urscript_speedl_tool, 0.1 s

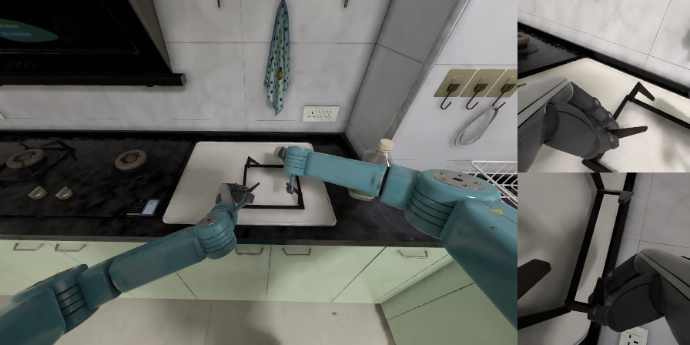R 125 446 545, 54 65 54, -71 0 71, 0, tips 16 39 124, 24 54 126, 7 54 126. L -39 445 382, 58 58 58, 71 0 -71, 0, tips 15 -40 124, 24 -54 126, 6 -55 125. Base. Head 0 43. Camera 516, 0 68 73, 100 0 0

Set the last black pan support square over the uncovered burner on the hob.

speedl(in_tool([-0.115, 0.000, -0.106, 0.00, 0.00, 0.00]), a=5) # right
rq_move(254) # right
set_thumb([0.000, 0.000, 0.000]) # right
set_index([0.000, 0.000, 0.000]) # right
set_middle([0.000, 0.000, 0.000]) # right
speedl(in_tool([0.122, -0.006, -0.081, 0.00, 0.00, 0.00]), a=5) # left
rq_move(253) # left
set_thumb([0.000, 0.000, 0.000]) # left
set_index([0.000, 0.000, 0.000]) # left
set_middle([0.000, 0.000, 0.000]) # left
set_base([0.000, 0.000, 0.00])
set_head([0.00, 0.00])
